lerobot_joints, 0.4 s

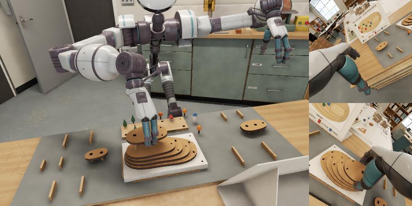R joints 125 42 -83 91 -114 72 -136, 897 -172 910, -5 -2 -100, 99 11 -5, 76, tips 22 9 153, 30 105 155, 6 106 155. L joints 76 92 -17 122 84 -76 32, 605 474 1041, 0 0 -100, -100 0 0, 119, tips 21 14 152, 30 -130 154, 6 -130 154. Torso joints 282. Base. Camera 1501 -213 1393, -85 10 -51, 15 99 -6
{"right_j1.pos": 125.4, "right_j2.pos": 42.0, "right_j3.pos": -82.9, "right_j4.pos": 90.6, "right_j5.pos": -114.3, "right_j6.pos": 72.1, "right_j7.pos": -135.9, "right_grip.pos": 64, "right_thumb_x.pos": 22.1, "right_thumb_y.pos": 8.8, "right_thumb_z.pos": 153.4, "right_index_x.pos": 30.0, "right_index_y.pos": 104.6, "right_index_z.pos": 154.9, "right_middle_x.pos": 5.7, "right_middle_y.pos": 105.7, "right_middle_z.pos": 154.7, "left_j1.pos": 76.0, "left_j2.pos": 92.5, "left_j3.pos": -17.4, "left_j4.pos": 121.6, "left_j5.pos": 84.3, "left_j6.pos": -76.4, "left_j7.pos": 31.6, "left_grip.pos": 100, "left_thumb_x.pos": 21.4, "left_thumb_y.pos": 13.5, "left_thumb_z.pos": 151.9, "left_index_x.pos": 29.9, "left_index_y.pos": -129.6, "left_index_z.pos": 153.6, "left_middle_x.pos": 5.8, "left_middle_y.pos": -130.1, "left_middle_z.pos": 154.5, "t1.pos": 281.6, "forward.pos": 0.0, "left.pos": 0.0, "turn_left.pos": 0.0}

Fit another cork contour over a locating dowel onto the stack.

{"right_j1.pos": 125.1, "right_j2.pos": 41.9, "right_j3.pos": -83.0, "right_j4.pos": 90.2, "right_j5.pos": -114.6, "right_j6.pos": 71.8, "right_j7.pos": -135.7, "right_grip.pos": 52, "right_thumb_x.pos": 22.6, "right_thumb_y.pos": 24.5, "right_thumb_z.pos": 152.7, "right_index_x.pos": 29.8, "right_index_y.pos": 94.0, "right_index_z.pos": 154.6, "right_middle_x.pos": 5.8, "right_middle_y.pos": 100.5, "right_middle_z.pos": 153.5, "left_j1.pos": 76.0, "left_j2.pos": 92.4, "left_j3.pos": -17.4, "left_j4.pos": 121.6, "left_j5.pos": 84.3, "left_j6.pos": -76.4, "left_j7.pos": 31.6, "left_grip.pos": 100, "left_thumb_x.pos": 21.4, "left_thumb_y.pos": 13.5, "left_thumb_z.pos": 151.9, "left_index_x.pos": 29.9, "left_index_y.pos": -129.6, "left_index_z.pos": 153.6, "left_middle_x.pos": 5.8, "left_middle_y.pos": -130.1, "left_middle_z.pos": 154.5, "t1.pos": 281.7, "forward.pos": 0.1, "left.pos": 0.0, "turn_left.pos": 0.0}
